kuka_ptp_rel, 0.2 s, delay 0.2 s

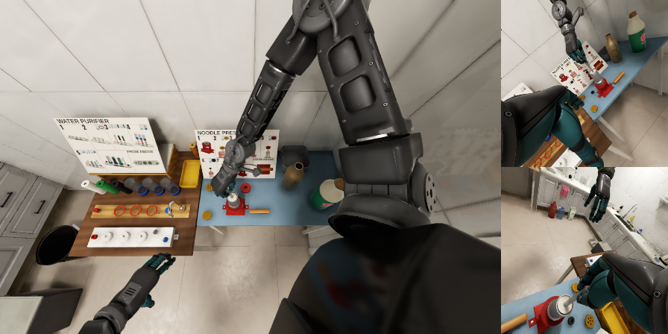R joints -50 143 11 128 -14 0 102, 374 -195 288, -4 -8 -100, 37 92 -9, 4, tips 15 37 125, 24 56 126, 6 56 125, -10 42 59. L joints 19 54 -35 126 72 -67 -28, 386 147 312, 1 0 -100, -24 97 0, 96, tips 15 12 123, 21 -106 124, 4 -106 125, -13 -107 122. Torso joints 613. Base. Head -60 63. Camera 192 -54 918, 23 -39 -89, -87 -50 0

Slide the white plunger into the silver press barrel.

R: PTP_REL {A1 -5.13, A2 -4.10, A3 2.37, A4 -2.00, A5 -2.08, A6 -0.40, A7 -2.78}
R: GRIP(0.0)
L: PTP_REL {A1 0.06, A2 -0.01, A3 0.02, A4 -0.07, A5 0.04, A6 -0.03, A7 -0.07}
